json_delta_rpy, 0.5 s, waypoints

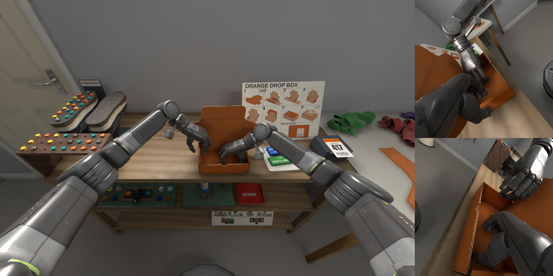R 547 -111 817, 0 1 -100, 21 98 1, 60, tips 15 9 124, 21 85 126, 5 84 125, -13 85 121, -27 87 109. L 559 39 887, -1 -1 -100, 0 100 -1, 26, tips 15 -26 124, 21 -67 126, 4 -67 125, -12 -67 121, -28 -69 109. Base. Head 0 42. Camera 87 0 1408, 73 0 -69, 0 -100 0

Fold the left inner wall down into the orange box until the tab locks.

{"right": {"position": {"x": -2.4, "y": -2.1, "z": -12.7}, "rotation": {"roll": -1.1, "pitch": 0.6, "yaw": 0.2}, "grip": 0.61, "thumb": {"thumb_x": -1.9, "thumb_y": 2.9, "thumb_z": 1.0}, "index": {"index_x": -0.1, "index_y": -2.4, "index_z": -0.2}, "middle": {"middle_x": -2.0, "middle_y": 6.8, "middle_z": 2.1}, "ring": {"ring_x": 0.0, "ring_y": 0.2, "ring_z": 0.0}, "little": {"little_x": 0.1, "little_y": 0.1, "little_z": 0.0}}, "left": {"position": {"x": 2.8, "y": -1.6, "z": 7.5}, "rotation": {"roll": -0.7, "pitch": -0.7, "yaw": 0.0}, "grip": 0.12, "thumb": {"thumb_x": 0.1, "thumb_y": -6.6, "thumb_z": 0.6}, "index": {"index_x": 0.0, "index_y": 11.4, "index_z": -0.4}, "middle": {"middle_x": 0.0, "middle_y": 7.7, "middle_z": 0.1}, "ring": {"ring_x": 0.0, "ring_y": 5.9, "ring_z": 0.0}, "little": {"little_x": -0.2, "little_y": 7.8, "little_z": 0.0}}, "base": {"forward": -0.1, "left": 0.1, "turn_left": 0.0}}
